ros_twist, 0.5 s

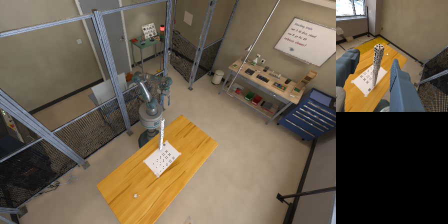R 302 -105 823, 37 -77 -51, -90 -44 2, 74. Base. Camera 967 -792 1926, -39 47 -79, 71 70 8

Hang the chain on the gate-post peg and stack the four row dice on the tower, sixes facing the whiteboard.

twist: {linear: {x: -0.018, y: 0.018, z: -0.001}, angular: {x: 0.00, y: -0.01, z: 0.10}}
gripper: {position: 0.074}
cmd_vel: {linear: {x: 0.000, y: 0.000}, angular: {z: 0.000}}
